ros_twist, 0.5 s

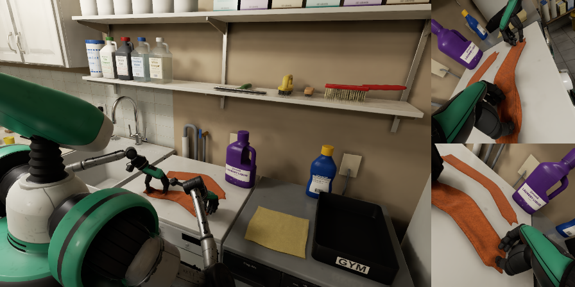R 530 -93 866, 1 1 -100, 100 9 1, 15, tips 15 32 124, 21 62 125, 4 64 125, -12 58 122, -28 60 109. L 532 181 869, 1 0 -100, -58 82 -1, 50, tips 15 -14 124, 21 -80 125, 4 -79 125, -12 -80 122, -28 -82 109. Base. Camera -155 -549 1510, 80 48 -37, 52 -85 3

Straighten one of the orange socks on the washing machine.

right_twist: {linear: {x: 0.000, y: 0.000, z: 0.000}, angular: {x: 0.00, y: 0.00, z: 0.00}}
right_gripper: {position: 0.016}
right_thumb: {thumb_x: 0.000, thumb_y: 0.000, thumb_z: 0.000}
right_index: {index_x: 0.000, index_y: 0.000, index_z: 0.000}
right_middle: {middle_x: 0.000, middle_y: 0.000, middle_z: 0.000}
right_ring: {ring_x: 0.000, ring_y: 0.000, ring_z: 0.000}
right_little: {little_x: 0.000, little_y: 0.000, little_z: 0.000}
left_twist: {linear: {x: -0.008, y: 0.011, z: -0.008}, angular: {x: 0.00, y: 0.00, z: 0.00}}
left_gripper: {position: 0.051}
left_thumb: {thumb_x: 0.000, thumb_y: 0.000, thumb_z: 0.000}
left_index: {index_x: 0.000, index_y: 0.000, index_z: 0.000}
left_middle: {middle_x: 0.000, middle_y: 0.000, middle_z: 0.000}
left_ring: {ring_x: 0.000, ring_y: 0.000, ring_z: 0.000}
left_little: {little_x: 0.000, little_y: 0.000, little_z: 0.000}
cmd_vel: {linear: {x: 0.000, y: 0.000}, angular: {z: 0.000}}
